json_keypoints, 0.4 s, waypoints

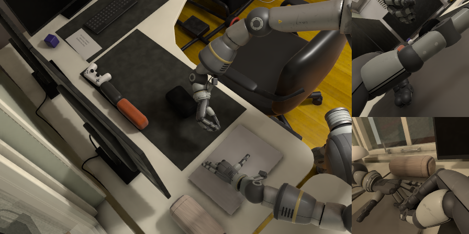R 691 -104 110, -56 61 -56, 67 73 12, 0, tips 12 35 104, 18 42 106, 3 41 105, -10 42 102, -23 44 92. L 702 16 6, 33 -39 -86, -54 67 -51, 0, tips 104 -16 34, 16 -23 73, 4 -28 76, -14 -91 103, -35 -102 73. Camera 686 522 1252, 11 -52 -85, -98 8 -18
{"right": {"points": [758.8, -176.5, 177.1, 684.5, -110.9, 108.8, 698.0, -96.2, 111.2], "thumb": [12.3, 34.8, 104.3], "index": [18.0, 42.5, 105.6], "middle": [3.1, 40.8, 105.2], "ring": [-10.4, 41.7, 101.8], "little": [-23.1, 43.7, 91.8]}, "left": {"points": [662.1, 63.1, 109.4, 696.5, 22.7, 1.3, 707.4, 9.4, 11.6], "thumb": [103.6, -15.8, 34.3], "index": [15.8, -23.2, 73.3], "middle": [3.7, -28.2, 76.3], "ring": [-14.2, -91.3, 102.7], "little": [-34.7, -102.0, 73.2]}}

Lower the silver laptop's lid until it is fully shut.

{"right": {"points": [760.8, -176.3, 174.6, 686.2, -110.7, 106.5, 699.6, -96.1, 108.9], "thumb": [13.2, 38.7, 103.0], "index": [17.6, 39.9, 105.1], "middle": [3.3, 41.0, 104.8], "ring": [-10.5, 41.8, 101.9], "little": [-23.4, 43.6, 91.8]}, "left": {"points": [659.4, 63.7, 88.9, 691.1, 25.0, -20.6, 702.4, 11.4, -10.7], "thumb": [103.9, -15.8, 34.4], "index": [16.7, -31.6, 83.5], "middle": [5.0, -24.7, 77.3], "ring": [-14.3, -91.2, 102.8], "little": [-34.9, -102.1, 73.2]}}
